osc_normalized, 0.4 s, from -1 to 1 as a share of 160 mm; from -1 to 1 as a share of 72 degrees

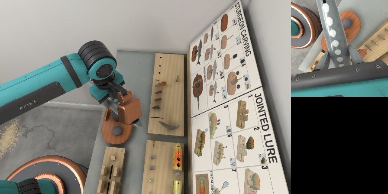R 589 -221 1041, 1 0 -100, 99 -17 1, 52. Base. Camera 390 -524 1645, 40 30 -87, 56 -83 -3

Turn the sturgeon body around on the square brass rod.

[0.001, 0.002, -0.016, -0.002, -0.002, -0.505, 0.23, 0.000, 0.000, 0.000]
